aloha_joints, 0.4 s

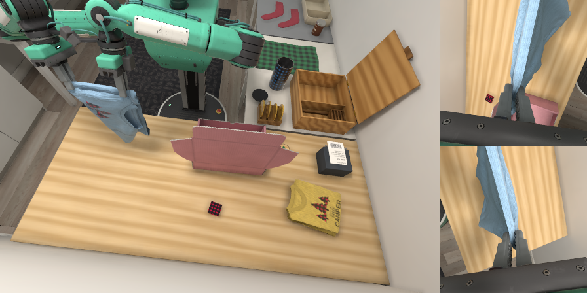R joints 113 49 -71 103 -79 101 -30, 574 -231 382, 35 16 -92, 94 -6 34, 7. L joints 121 8 -82 83 99 -100 -13, 577 -68 382, 35 0 -94, -94 0 -35, 7. Torso joints 514. Base. Camera 982 240 888, -46 1 -89, -11 99 7
[2.120, 0.132, -1.439, 1.444, 1.729, -1.748, -0.229, 0.06, 1.972, 0.850, -1.243, 1.795, -1.378, 1.770, -0.523, 0.07, 0.514, 0.000, 0.000, 0.000]

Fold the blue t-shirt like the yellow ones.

[2.119, 0.131, -1.440, 1.444, 1.728, -1.747, -0.229, 0.07, 1.972, 0.850, -1.243, 1.796, -1.378, 1.771, -0.524, 0.07, 0.514, 0.000, 0.000, 0.000]
